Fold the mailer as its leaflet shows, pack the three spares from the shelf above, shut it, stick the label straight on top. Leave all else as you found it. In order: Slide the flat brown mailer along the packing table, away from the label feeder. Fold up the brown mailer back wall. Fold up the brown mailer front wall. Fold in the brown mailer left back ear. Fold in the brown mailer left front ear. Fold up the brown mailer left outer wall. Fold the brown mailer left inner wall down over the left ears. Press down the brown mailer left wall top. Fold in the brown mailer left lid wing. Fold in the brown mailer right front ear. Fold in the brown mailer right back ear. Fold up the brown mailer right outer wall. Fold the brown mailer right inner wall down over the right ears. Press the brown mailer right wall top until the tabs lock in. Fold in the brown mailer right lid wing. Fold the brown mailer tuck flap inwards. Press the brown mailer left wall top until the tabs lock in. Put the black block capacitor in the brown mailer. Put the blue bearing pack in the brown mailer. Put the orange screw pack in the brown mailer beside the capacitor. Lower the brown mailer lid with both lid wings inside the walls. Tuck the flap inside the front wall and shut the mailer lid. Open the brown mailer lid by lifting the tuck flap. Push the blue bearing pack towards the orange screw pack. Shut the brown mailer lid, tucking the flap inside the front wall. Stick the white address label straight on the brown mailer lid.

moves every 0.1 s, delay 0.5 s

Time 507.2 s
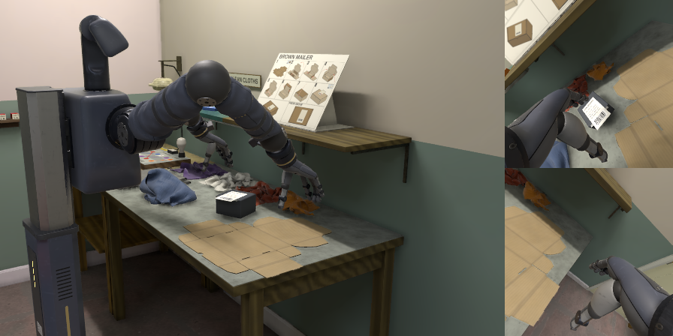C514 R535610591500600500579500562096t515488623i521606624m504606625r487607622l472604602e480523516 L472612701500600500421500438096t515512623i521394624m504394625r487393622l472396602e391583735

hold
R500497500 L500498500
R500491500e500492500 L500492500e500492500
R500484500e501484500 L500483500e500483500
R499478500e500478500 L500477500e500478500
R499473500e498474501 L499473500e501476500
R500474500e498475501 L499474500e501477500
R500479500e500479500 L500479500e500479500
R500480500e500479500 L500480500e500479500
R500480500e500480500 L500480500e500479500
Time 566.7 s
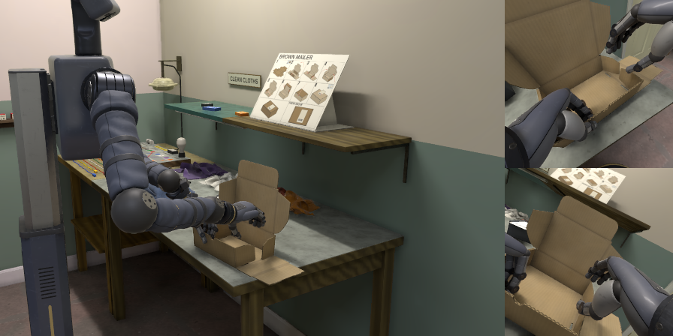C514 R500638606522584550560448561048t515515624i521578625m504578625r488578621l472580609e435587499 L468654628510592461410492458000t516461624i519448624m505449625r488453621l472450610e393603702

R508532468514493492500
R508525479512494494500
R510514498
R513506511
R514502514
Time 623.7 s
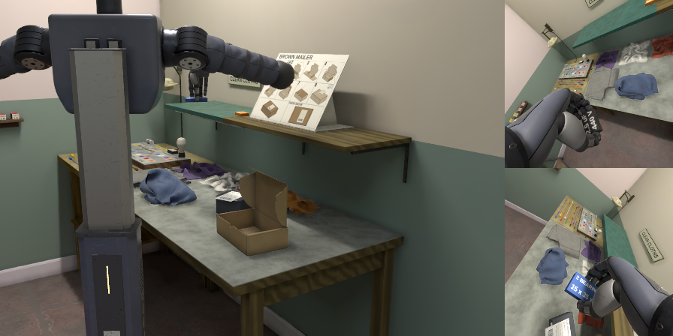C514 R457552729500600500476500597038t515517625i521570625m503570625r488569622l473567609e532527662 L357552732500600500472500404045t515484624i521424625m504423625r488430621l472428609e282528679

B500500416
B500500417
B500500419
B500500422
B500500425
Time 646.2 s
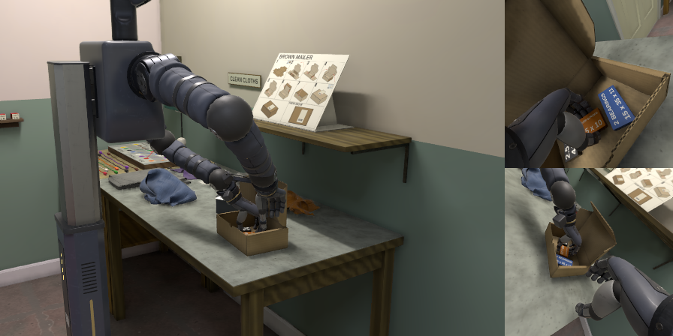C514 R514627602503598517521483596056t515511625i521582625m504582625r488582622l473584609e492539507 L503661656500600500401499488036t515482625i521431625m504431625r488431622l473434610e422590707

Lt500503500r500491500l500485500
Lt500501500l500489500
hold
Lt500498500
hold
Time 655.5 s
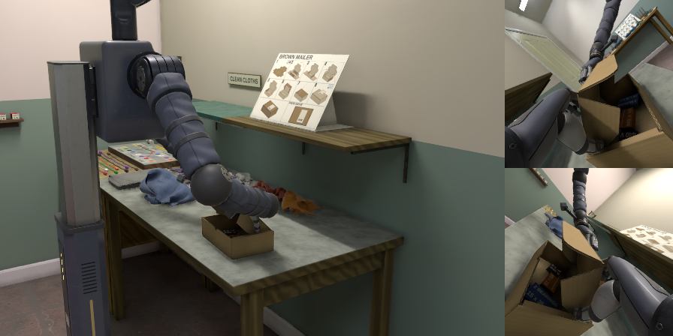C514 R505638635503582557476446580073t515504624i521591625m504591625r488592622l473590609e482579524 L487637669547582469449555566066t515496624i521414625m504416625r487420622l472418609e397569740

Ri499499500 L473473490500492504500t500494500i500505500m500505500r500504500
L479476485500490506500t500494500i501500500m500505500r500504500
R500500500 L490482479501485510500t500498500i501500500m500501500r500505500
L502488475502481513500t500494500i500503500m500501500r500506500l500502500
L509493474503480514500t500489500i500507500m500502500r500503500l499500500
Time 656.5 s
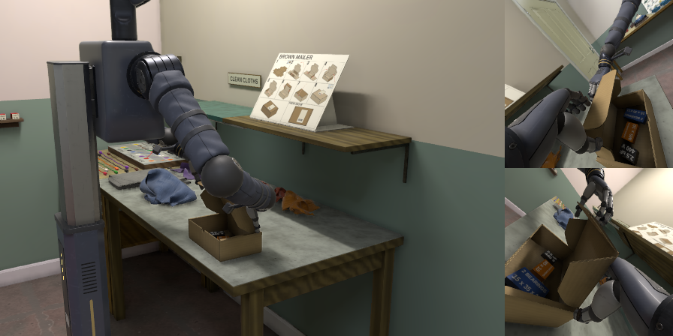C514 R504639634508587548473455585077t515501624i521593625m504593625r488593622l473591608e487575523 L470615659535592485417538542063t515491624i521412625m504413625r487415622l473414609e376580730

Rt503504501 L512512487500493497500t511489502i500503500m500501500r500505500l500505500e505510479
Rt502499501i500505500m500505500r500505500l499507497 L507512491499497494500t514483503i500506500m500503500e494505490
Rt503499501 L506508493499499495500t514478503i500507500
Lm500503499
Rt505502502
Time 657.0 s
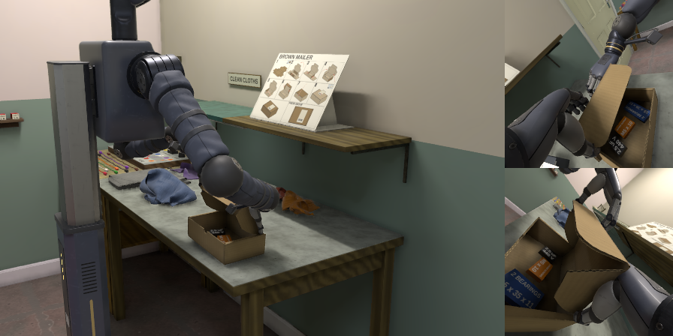C514 R507638633506587550472454584079t514499624i521593625m504593625r488593622l473591608e486575523 L476618648515599499402515511072t502501622i521414625m504415625r487415622l473413609e391598706

R493498502495503498500i500501500
R506485494494500499500t505504502
R519479494492498499500t504507502
R527490508491496500500t504508502e530486515 Lt511482502i500506500
R528504524491495502500t503509502 Lt502489501i501509500
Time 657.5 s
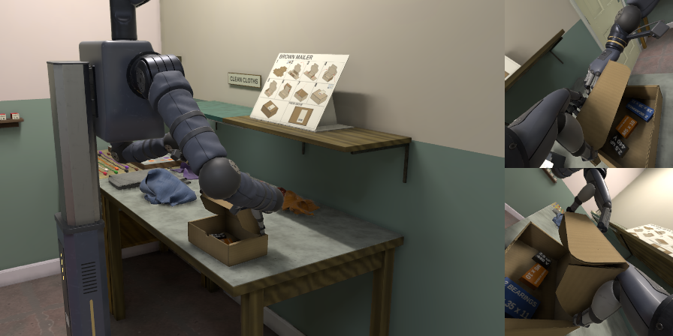C514 R507638633504586551471452583089t513493623i521597625m504598625r487598622l473595607e485576524 L477622647521598499403521508071t500503621i520415625m504418625r487420622l473418610e387598706

R524517537492495502500t501506501 Lt497494499i501508500m500503500r500505500l500505500
R516525541494494502500t498500499 Lt498497499i501506500m500505500r500507500l500507500
R502529538495494503500t497497499 Lt499498499r500507500l500507500
R491530533495495503500t497496499l500503499 L500503501t501500500m500504501r500505500l500505500
R484531529495495502500 L501509501500500498500r500503500
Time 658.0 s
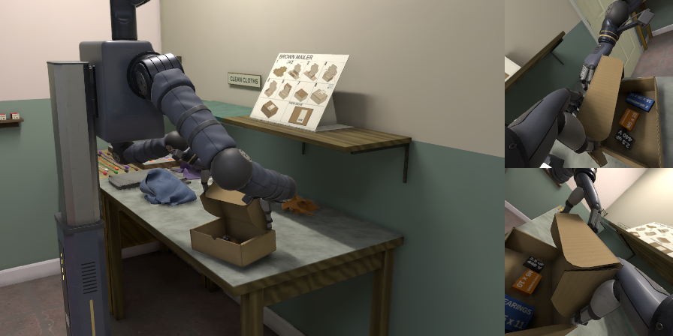C514 R517633635496590543465459584086t518498625i521598625m504598625r487598622l473596607e497572530 L479622645522598498403522507050t514484625i520419625m504419624r487420622l473418609e389599704

R481527523496495502500 L502515503500500496500t501502501
R482518512498497501500 L505516504500500495500i500502500
R487509502 L509517506t500501500m500499500
R493504498500500500500 L513518506501501504500t500501500
Re502498498 L513519505501501508500i500501500
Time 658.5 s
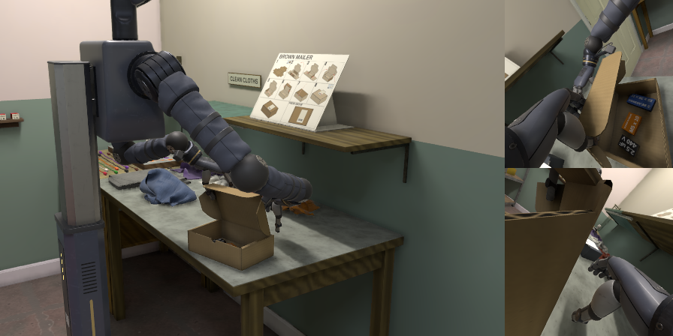C514 R518647652487593533459464584087t516497625i521598625m504598625r487598622l473597606e502582557 L479622646522598498403522507044t513483624i521423626m504424625r487428622l473426610e388599704

L507521503500500503500t500499500i500501500m500501500
L500522502500500497500t500500501i500499500m500499500r500499500l500499500
L494522500500500493500t500502500i500499500m500498500r500497500l500497500
L492522499500501491500t499502500
L492522499500501490500t499503500i501499500m500497500r500496500l500496500
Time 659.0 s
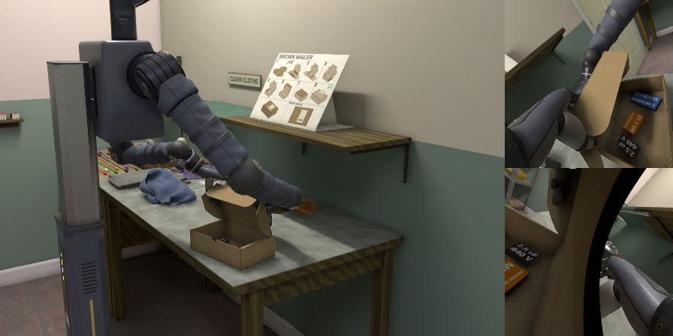C514 R511654656484594530456466583087t515496625i521598625m504598625r487598622l473599605e500584560 L484630648521598499403521507047t514486624i521422626m504424625r487429622l473427610e390599704

L492525499500501497500t500506500i501495500m500492500r500490500l500490500e486500497
L494527499502500510500t500512500i500490500m500488500r500486500l500485499e509501501
L497529499503500517500t501511499i500492500r500486500e520503500
L498528500503500511500t501508499
L499527501i500498500m500500499r500497499
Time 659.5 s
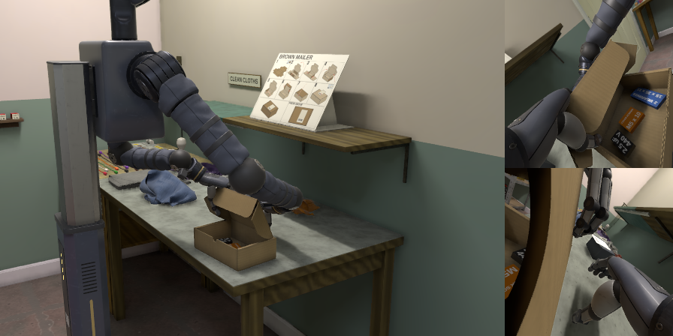C514 R511654656484594530456466583087t515496625i521598625m504598625r487598622l473599605e500584560 L484635647534594497406534506052t514488625i521419626m504422626r487426622l473424610e382599702

Lt500494501i500503500m500503500r500505500l500505501
Lt500490501i500504500m500504500
L498527502504500504500
R504501500
R505502500
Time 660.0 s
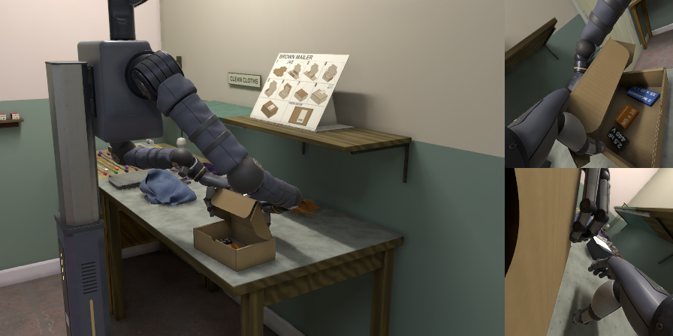C514 R510654657485594530456466583087t515496625i521598625m504598625r487598622l473599605e500584560 L482636646521598496403522506077t516502624i521408626m504411625r487410622l472409608e388599703

R506502501
Lt499499501i500503501m500499500
Lt499501500i501502500
hold
Lt500501500i501501500m500499500
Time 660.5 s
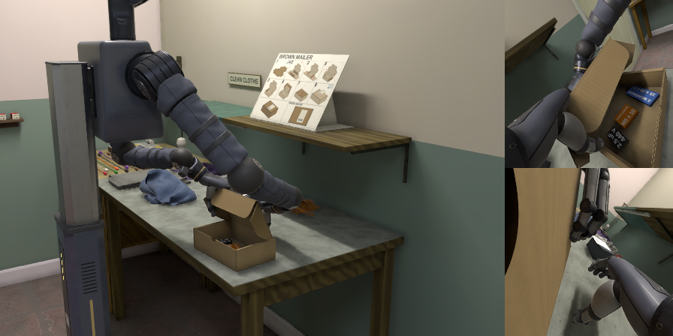C514 R511654657485594530456466583087t515496625i521598625m504598625r487598622l473599605e500584560 L482636646521598495403522506068t516494625i520408625m504415625r487415622l472414610e388599704

R505501498t500503500i500495500m500496500r500497500l500498501 L499526502i500501500
R519497486500500500500t500511500i500487500m500488500r500489500l500492503 L499522502
R534492473499501499500t500511500m500488500l500492503 L499517502i500499500r500499500l500499500
R540488465499501498500t500510500i500488500m500488500r500489500l500491503 L499512502t500501500i500498500m500498500r500497500l500498500
R536487463499501498500t500510500i500488500m500488500r500489500l500488501 L499508501t500502500i500497500m500497500r500496500l501499500
R531486461499501498500t500510500i500488500m500488500r500489500l500486501e507483476 L499503501m500497500l500499500
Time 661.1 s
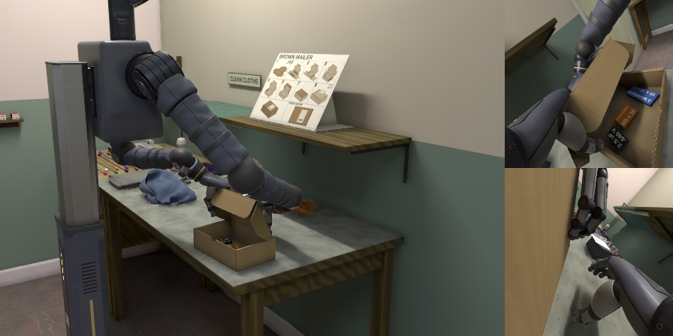C514 R512654657485594530456466583086t515496625i521597625m504597625r487598622l473598605e501584561 L482636646521598495403522506072t515497625i521408625m504413625r487415622l472414610e389599704

R528486459499501498500t500509500i500489500m500489500r500488500l500488500e506482475 L499497500i500499500l500498499
R526485458500501498500t500509500i500495500m500495500r500495500l500496500e503483475 L498486497502501501500t499500500i500501500
R524484457500501498500t500499500i500499500m501500500r500495500l500496500 L496475495502502501500
R521485456499501498500t500504499i500497500m500498500 L497470497501502502500l500499500
R515486455499501498500t500500499i500499500m501500500 L499469500500502502500i500501500
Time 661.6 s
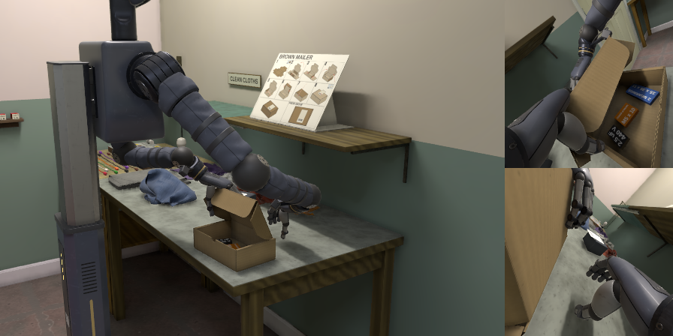C514 R530648638488595529456469584050t515513625i521577625m504578625r488580622l473581609e504577550 L482635646519598497402519506077t516500624i521405625m504411625r487412622l473412609e389600703

R501488454499501498500t500506499i500497500m500498500 L501469504500502502500m500496500r500495500l500496499
R487491454499501498500t500503500i500501500 L503469507501502502500r500494500l500496498e520495508
R475493457499501498500t500503500i500499500 L503470509501502503500
R468494460499501498500t500507499i500497499m500497499e482469459 L502470511500502503500
R463496463499501498500t499500500i500501500m500499500 L502471512500502502500
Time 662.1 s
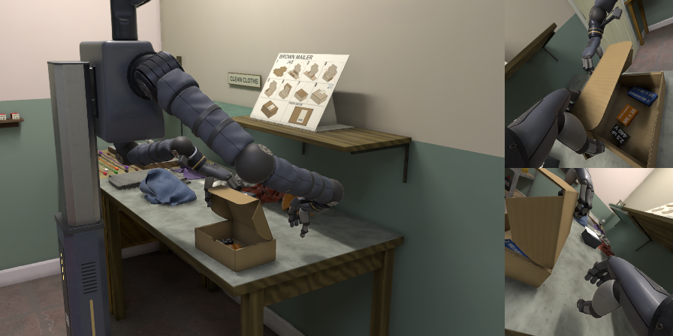C514 R542639614493596528457471585037t515520624i521570625m504572625r488572622l473574609e504569536 L480623645515599498402515509077t515500624i521406625m504410625r487412622l472409609e393599704

R460497467499501498500 L501473515500503501500t500496500i500505500m500504500r500503499l500505501
R455499478498500496500m500501501 L497483525499507497500t500489500i500511500m500511500r500511499l499505501
R451500489497499494500i500501500m500501500 L493493537498512493500t500495501i500503501m500501500r500507500l499501500
R448502501496498493500 L490498543498513491500t500498500i500503500m500502500r500502500l499498499
R451503509496498493500 L489500545497512490500t500497500i500504500m500504500r500503500l499498499
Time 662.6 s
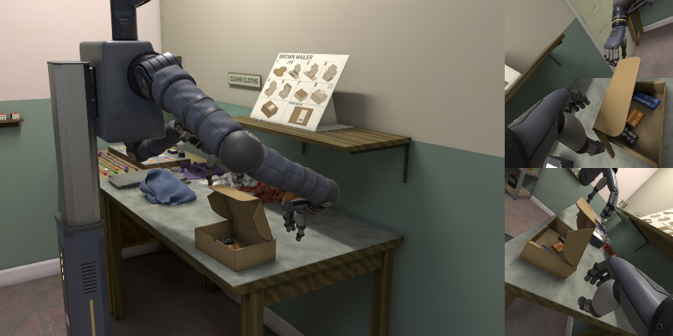C514 R528635591498596527457475587029t515526623i521568625m504570625r488572622l473574609e494554514 L482606650511599499401511513079t515500624i521406625m504406625r487406622l473409608e403596708

R470503508497499496500 L490505543496506489500t500499500i500503500m500505500l499498499
R491501503 L492508542496500488500t500497500i500504500m500505500l499498499
R500501500500500500500 L493510540496497487500t500500499i500501500m500500499l499498498
L493511537496497488500t500495500i500503500m500501500
L495507523498498492500t500499500i500501500m500501500l500496498
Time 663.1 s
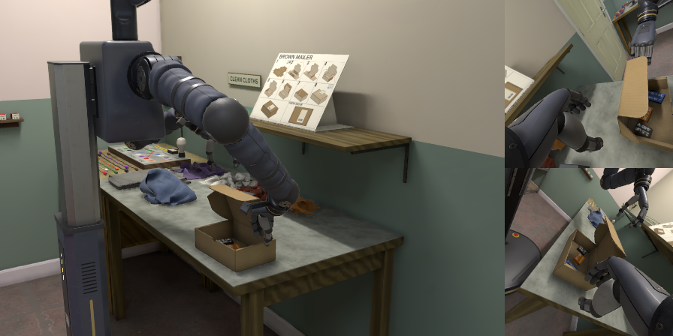C514 R505635586507597522454484587033t515523624i521571625m504571625r488572622l473574609e489538505 L479601666520598494407521529067t515494625i521413626m504411625r487413622l473416611e386583729

L498503509t500497500i500502500l500498499
Lt500500499i501500500
Lt500500499l500501500
Lt500501500i500499500
hold
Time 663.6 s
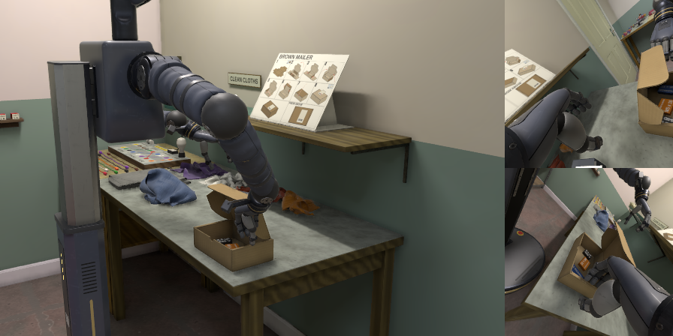C514 R500636588509598520454486588034t515523624i521571625m504571625r488572622l473574609e489538505 L476605688540591487413542527058t515490624i521418625m504416625r487417621l472416609e363567736

R499499500
R497499500
R497499500
hold
Rr500500499
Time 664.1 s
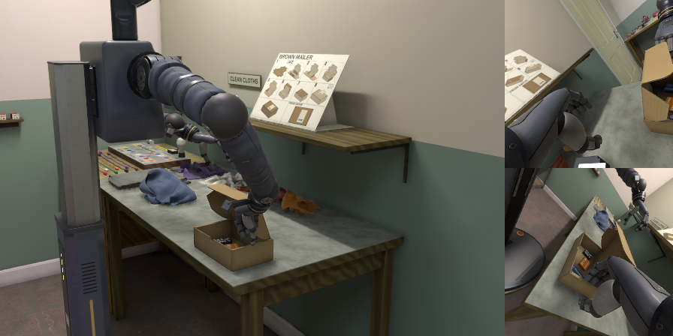C514 R500636588509598520454486588034t515523624i521571625m504571625r488572622l473574609e489538505 L476605688542590488414544527056t515489624i521418625m504417625r487417621l473415609e363567736

hold
R500501500
R493508501503499497500
R484518504507499494500r500500501
R482521511508498494500
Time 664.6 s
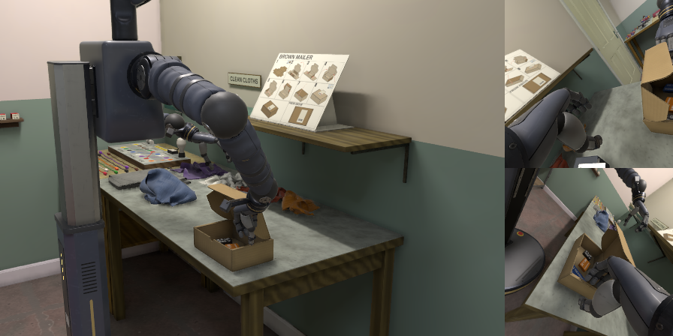C514 R500635588509598520454486588034t515523624i521571625m504571625r488571621l473574609e489538504 L476605688542590488414544527057t515489624i521418625m504417625r487417621l473415609e363567736

R486518518507497497500
R491516518505497499500e497526507
R496518512
R500520507 L501500500
R499520504
R500514501
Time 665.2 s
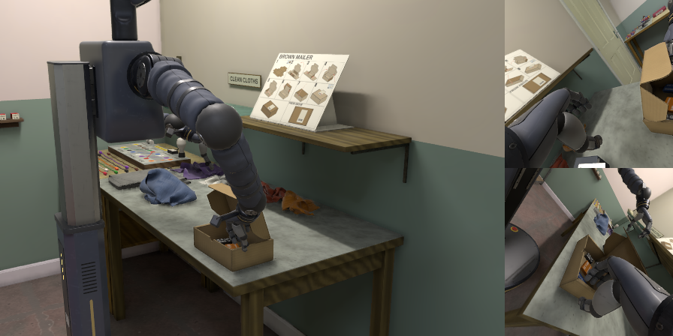C514 R493643593515594530450481584034t515523624i521571625m504571625r488571622l473573609e485547505 L476605688542590488414544527057t515489624i521418625m504417625r487417621l473415609e363567736

hold
hold
Rt500501500i500499500m500499500r500497500l500499500
Rt500504500i500496500m500495500r500494500l500496500
hold
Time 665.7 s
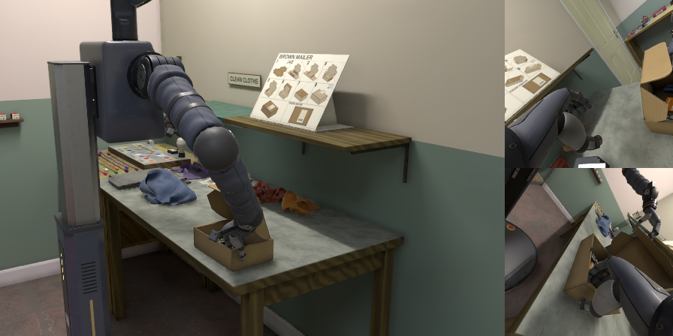C514 R493653597515593532449479583034t515523624i521571625m504571625r488571622l473573609e484557508 L476605688542590488414544527057t515489624i521418625m504417625r487417621l473415609e363567736

Rt500504500i500496500m500495500r500494500l500495500
Rt500503500i500495500m500495500r500494500l500495500
Rt500503500m500495500r500494500l500495500
Rt500503500i500495500m500495500r500494500l500495500
R500500500t500503500i500495500m500495500r500494499l500495500
Rt500504500i500495500m500495500r500494499l500495500
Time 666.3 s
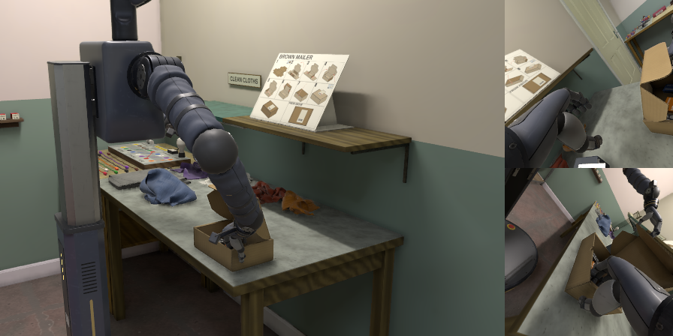C514 R493653597515593532449479583027t515526624i521568625m504567625r488566622l473570609e484557508 L476605688542590488414544527057t515489624i521418625m504417625r487417621l473415609e363567736

Ri500495500m500495500r500500499l500494500
Rt500499500i500495500m500495500r500501500l500494500
Ri500495500m500495500l500494500
Ri500494500m500495500l500497500
Ri500494500l500500499
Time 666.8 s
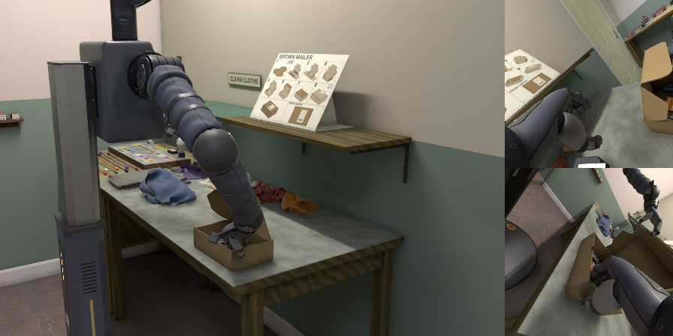C514 R492653597515593532449479583016t515530624i521561625m504560625r487557622l473562609e484557508 L476605688542590488414544527057t515489624i521418625m504417625r487417621l473415609e363567736

Rt500506499i500498499m500499499r500499500l500498499
Rt501514496i500496497m500498498r500498499
Rt502522493i500494496m500496497r500497499l500499500
Rm500495497l501499500
Ri499493497m500493497l501498500
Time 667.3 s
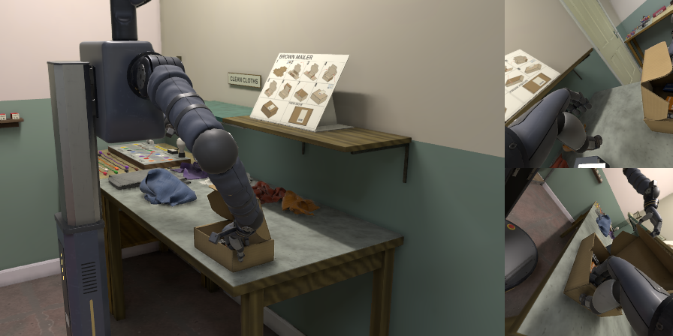C514 R492653597515593532449479583011t515528624i521555626m504553626r487558622l472556610e484557508 L476605688542590488414544527057t515489624i521418625m504417625r487417621l473415609e363567736

hold
hold
Rr501498499l500497499
hold
hold
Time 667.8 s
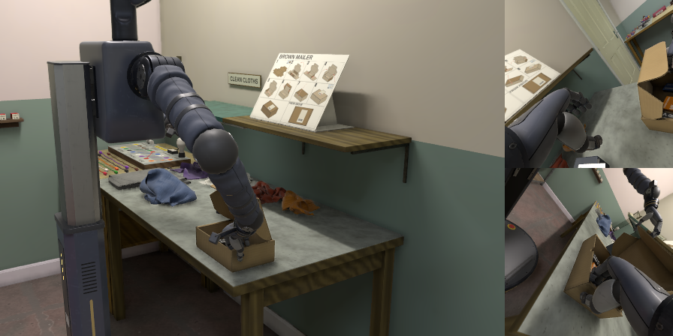C514 R493653597515593532449480583006t516533623i521552624m504553625r487556621l473556609e484557508 L476605688542590488414544527057t515489624i521418625m504417625r487417621l473415609e363567736

hold
Rt500518494r499500500l501499500
hold
hold
R506500510 L500500503
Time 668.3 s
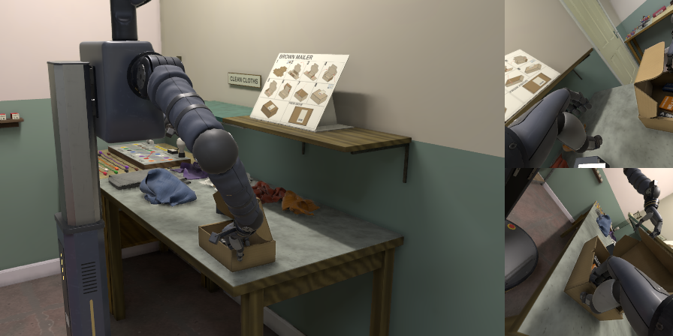C514 R493653597515593532449480583005t516533624i520552624m503553625r488555621l472554609e484557508 L476605688542590488414544527057t515489624i521418625m504417625r487417621l473415609e363567736

R512500520 L500500506
R514500526t499515495i501494498r501499500l501498499 L500500508
R513500527500501500500t500517495i500493498 L500500508
R512500528m501493496 L500500507
R511500528500501500500t499516495i500494498m501494497 L500500506
R511500528t499517494i500493497m501493496e513510519 L500500504
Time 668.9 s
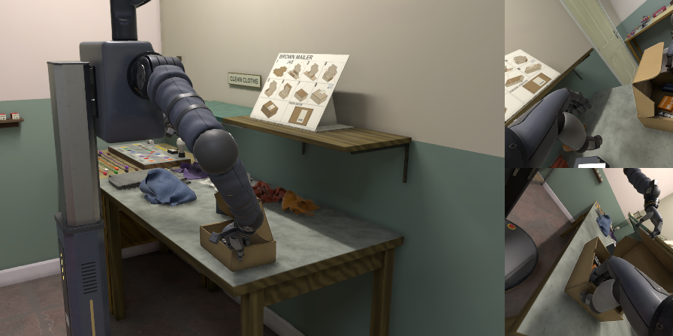C514 R494653599515593532449480583005t516533624i520553624m503553625r487555621l472554609e486559511 L476605689542590488414544527057t515489624i521418625m504417625r487417621l473415609e363566736

R511500528501501500500t499514496i500494498m501494497e513509519
R512500528t498512496i500496498l501499500e511510519
R512500527500501500500m501495497
R513500525
R513500523t498509497i500497499m500496498 L500500500
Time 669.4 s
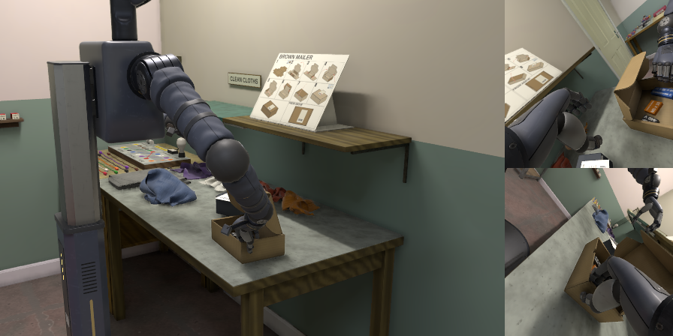C514 R501653614515594532450480584005t516533624i521553625m504553625r488555621l473553609e492566520 L476605693542590488414544527057t515489624i521418625m504417625r487417621l473415609e363563738

R508499514501501500500t499503500i500499500m500498500l500499500
Rt500499500i500501500m500501500r500501500l500501500
Rt500498500i500502500m500502500r500502500l500502500
R500500499500500500500t500497500i500504500m500503500r500504500l500503500
Rt500496500i500504500m500504500r500505500l500504500
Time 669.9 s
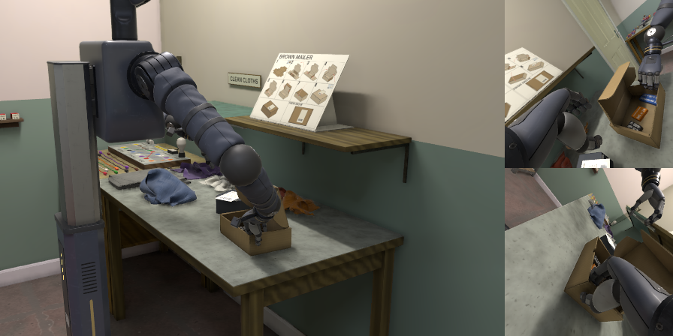C514 R508653628516594531451480585006t516533624i521553625m505553625r488555621l473554609e498571530 L476605693542590488414544527057t515489624i521418625m504417625r487417621l473415609e363563738

Rt500489500i500515500m500515500r500513500l499515500
Rt500482500i500520500m500521500r500516501l500524500
Rt499483500i500522501m500523500r500521501l500523500
Rt499490500i500515500l500515500
Ri500508500l500507499
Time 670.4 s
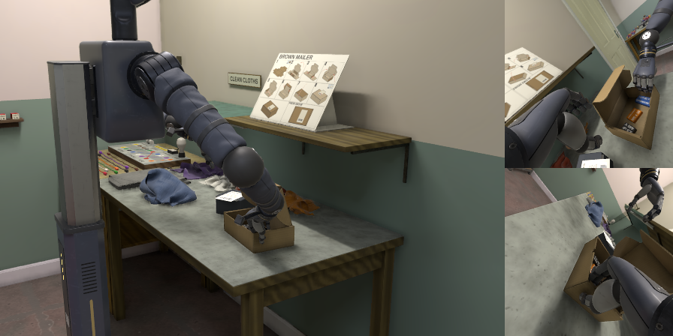C514 R509653630516593532451479585011t516530624i521556625m505556626r488558621l473556609e498571531 L476605693542590488414544527057t515489624i521418625m504417625r487417621l473415609e363563738

hold
hold
hold
hold
hold
